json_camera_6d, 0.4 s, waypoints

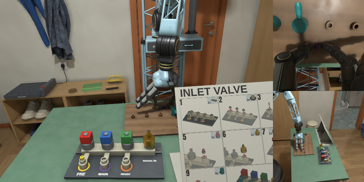R 129 64 858, 0 91 41, -100 2 -3, 20, tips 0 -22 176, 30 122 159, 0 20 178, -30 121 160. Base. Camera 458, -6 -91 -42
{"arm": {"position": [0.129, 0.064, 0.858], "rotation": [0.037, 0.414, -0.909, -0.999, 0.017, -0.033], "gripper": 0.020, "thumb": [0.000, -0.022, 0.176], "index": [0.030, 0.122, 0.159], "middle": [0.000, 0.020, 0.178], "ring": [-0.030, 0.121, 0.160]}, "base": [0.000, 0.000, 0.000]}

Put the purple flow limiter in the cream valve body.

{"arm": {"position": [0.128, 0.066, 0.859], "rotation": [0.037, 0.414, -0.910, -0.999, 0.014, -0.034], "gripper": 0.012, "thumb": [0.000, -0.019, 0.176], "index": [0.030, 0.125, 0.157], "middle": [0.000, 0.016, 0.178], "ring": [-0.030, 0.124, 0.157]}, "base": [0.000, 0.000, 0.000]}
